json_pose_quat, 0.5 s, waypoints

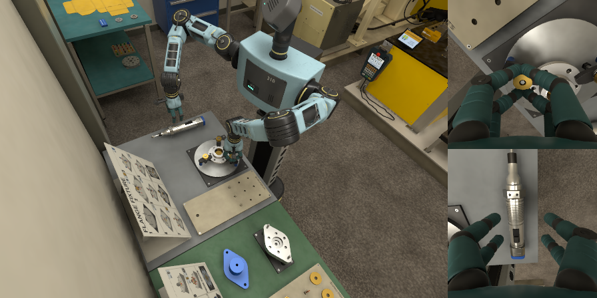R 317 -350 101, 0 0 -100, -36 -93 0, 59, tips 19 -38 131, 19 38 131, -19 37 131, -19 -38 131. L 278 11 64, 0 1 -100, 67 -74 -1, 0, tips 19 4 130, 19 -7 130, -19 -3 129, -19 4 129. Base. Camera 845 428 1079, -45 -38 -81, -69 72 5
{"right": {"position": [0.317, -0.350, 0.101], "rotation": [0.000, 0.983, -0.182, 0.000], "gripper": 0.059, "thumb": [0.019, -0.038, 0.131], "index": [0.019, 0.038, 0.131], "middle": [-0.019, 0.037, 0.131], "ring": [-0.019, -0.038, 0.131]}, "left": {"position": [0.278, 0.011, 0.064], "rotation": [0.003, -0.933, -0.360, 0.001], "gripper": 0.000, "thumb": [0.019, 0.004, 0.130], "index": [0.019, -0.007, 0.130], "middle": [-0.019, -0.003, 0.129], "ring": [-0.019, 0.004, 0.129]}, "base": [0.000, 0.000, 0.000]}

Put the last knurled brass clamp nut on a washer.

{"right": {"rotation": [0.001, 0.983, -0.182, 0.000], "thumb": [0.018, -0.038, 0.131], "middle": [-0.019, 0.038, 0.131]}, "left": {"position": [0.279, 0.011, 0.064], "rotation": [0.000, -0.963, 0.268, 0.001], "thumb": [0.019, -0.003, 0.125], "index": [0.019, 0.007, 0.123], "middle": [-0.019, 0.008, 0.122], "ring": [-0.019, -0.008, 0.123]}}
